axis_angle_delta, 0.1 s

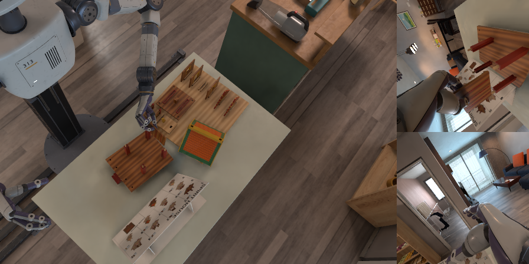R 508 -299 618, 60 74 -30, 80 -58 14, 96, tips 15 -12 123, 21 106 124, 4 106 125, -13 107 122, -28 104 102. L 473 177 251, 91 -11 -39, 19 96 18, 0, tips 17 -43 123, 21 -59 124, 5 -56 122, -10 -40 66, -22 -39 60. Base. Camera 838 -230 1581, -15 36 -92, 76 64 13

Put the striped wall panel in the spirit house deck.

right position: 0.0 0.0 0.0
left position: 0.1 -0.6 -0.4; rotation: -0.65 -0.40 -0.65 2.1; thumb: 0.0 -2.1 -1.0; index: -0.1 0.9 -0.3; middle: 0.0 0.8 -0.4; ring: 0.0 0.1 0.0; little: 0.0 0.0 0.0
base: 0.0 0.0 0.0
